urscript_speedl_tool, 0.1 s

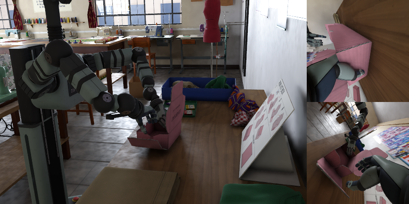R -39 431 1087, 26 93 24, 33 -32 89, 47, tips 13 11 105, 18 70 105, 3 70 105, -10 71 102. L 62 548 1369, 72 68 -14, 22 -4 97, 4, tips 15 -38 103, 17 -55 104, 4 -55 104, -11 -55 102. Base. Camera 577, -1 29 96, 100 4 0

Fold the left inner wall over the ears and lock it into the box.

speedl(in_tool([-0.009, -0.116, -0.016, -0.18, -0.02, 0.05]), a=5) # right
rq_move(124) # right
set_thumb([0.000, 0.000, 0.000]) # right
set_index([0.000, -0.023, 0.000]) # right
set_middle([0.000, -0.021, 0.000]) # right
set_ring([0.000, -0.023, 0.000]) # right
speedl(in_tool([0.000, 0.000, 0.000, 0.00, 0.00, 0.00]), a=5) # left
rq_move(255) # left
set_thumb([0.000, 0.000, 0.000]) # left
set_index([0.000, 0.000, 0.000]) # left
set_middle([0.000, 0.000, 0.000]) # left
set_ring([0.000, 0.000, 0.000]) # left
set_base([0.000, 0.000, 0.00])
